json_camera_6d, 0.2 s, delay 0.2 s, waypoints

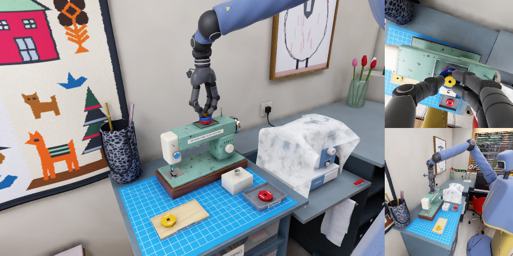R 50 -70 957, 6 92 40, 75 -31 59, 13, tips 0 -19 176, 15 15 178, -15 17 178. Camera 1447, -7 -91 -40
{"arm": {"position": [0.050, -0.070, 0.957], "rotation": [-0.658, -0.260, 0.707, 0.750, -0.306, 0.586], "gripper": 0.013, "thumb": [0.000, -0.019, 0.176], "index": [0.015, 0.015, 0.178], "middle": [-0.015, 0.017, 0.178]}}

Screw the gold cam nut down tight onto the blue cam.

{"arm": {"position": [0.049, -0.070, 0.960], "rotation": [0.172, -0.402, 0.900, 0.983, 0.004, -0.185], "gripper": 0.000, "thumb": [0.000, -0.007, 0.171], "index": [0.015, 0.007, 0.175], "middle": [-0.015, 0.007, 0.174]}}
